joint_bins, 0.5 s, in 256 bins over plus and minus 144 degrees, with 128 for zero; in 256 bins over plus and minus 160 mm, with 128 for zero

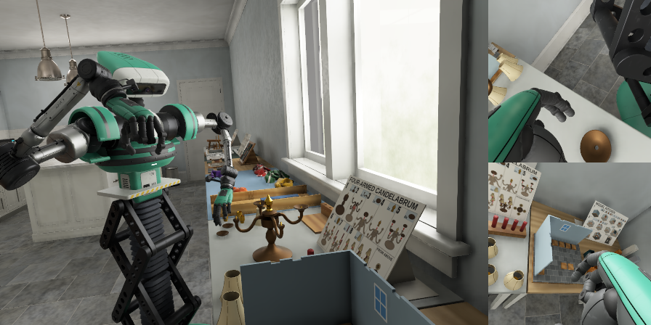R joints 47 70 -10 115 77 -95 20, 436 -335 463, -1 0 -100, 98 18 -1, 40, tips 15 9 117, 15 85 118, 6 43 74, -10 40 66, -22 39 59. L joints 14 92 -66 131 89 -19 -54, 205 223 75, 0 -1 -100, -27 96 -1, 66, tips 15 -6 124, 24 -87 125, 7 -87 125, -10 -40 66, -21 -40 59. Torso joints 361. Base. Camera 1044 -833 538, -54 83 -16, 84 54 -8

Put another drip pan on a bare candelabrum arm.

128 128 128 128 128 128 128 108 128 128 128 128 128 128 128 128 128 128 128 128 128 128 128 127 125 127 125 125 129 129 176 128 128 128 128 128 128 128 128 128 128 128 128 128 128 128 128 128 128 128
